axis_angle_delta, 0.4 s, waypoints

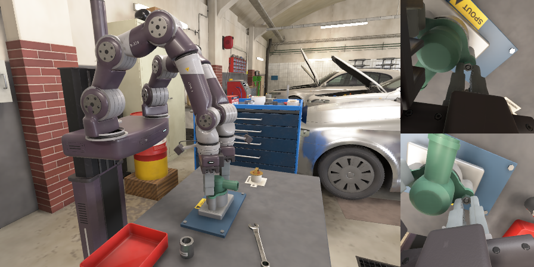R 399 -183 96, 0 0 -100, 36 -93 0, 12. L 433 -85 96, 0 0 -100, -36 93 0, 12. Base. Camera 545 -829 433, -25 94 -23, 97 25 -2

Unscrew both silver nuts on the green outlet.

right position: 0.1 -0.2 0.0; rotation: 0.00 0.01 1.00 11.6; gripper: 0.0
left position: -0.1 0.2 0.0; rotation: -0.03 0.01 1.00 11.6; gripper: 0.0
base: 0.0 0.0 0.0
